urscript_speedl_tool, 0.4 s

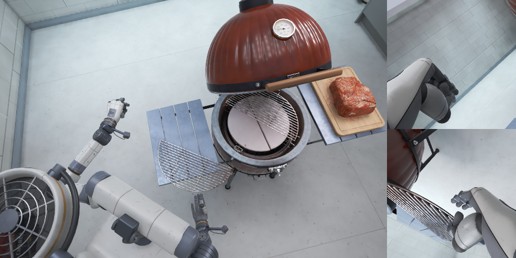R -54 1245 169, -16 -9 98, -2 100 9, 41, tips 21 44 80, 21 100 125, 4 99 125, -13 101 122, -38 122 87. L -399 992 573, 15 75 64, -17 66 -73, 0, tips 21 -44 80, 18 -46 124, 6 -44 74, -10 -40 66, -22 -38 60. Camera 2108, -7 91 40, 100 7 0

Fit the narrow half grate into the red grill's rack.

speedl(in_tool([0.002, 0.016, 0.101, 0.00, 0.00, 0.00]), a=5) # right
rq_move(146) # right
set_thumb([0.000, 0.000, 0.000]) # right
set_index([0.000, 0.000, 0.000]) # right
set_middle([0.000, 0.000, 0.000]) # right
set_ring([0.000, 0.000, 0.000]) # right
set_little([0.000, 0.000, 0.000]) # right
speedl(in_tool([0.000, 0.000, 0.000, 0.00, 0.00, 0.00]), a=5) # left
rq_move(255) # left
set_thumb([0.000, 0.000, 0.000]) # left
set_index([0.000, 0.000, 0.000]) # left
set_middle([0.000, 0.000, 0.000]) # left
set_ring([0.000, 0.000, 0.000]) # left
set_little([0.000, 0.000, 0.000]) # left
